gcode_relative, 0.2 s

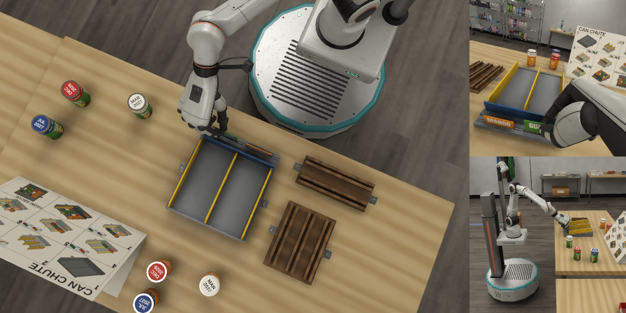R 596 -205 79, 8 39 -92, 99 -16 2, 0, tips 21 57 176, 23 76 178, 9 64 89, -14 60 79, -31 59 72. Base. Camera 824 -67 1220, -15 -6 -99, -40 91 1

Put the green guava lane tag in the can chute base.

G91 G1 X0.7 Y-0.8 Z-2.8
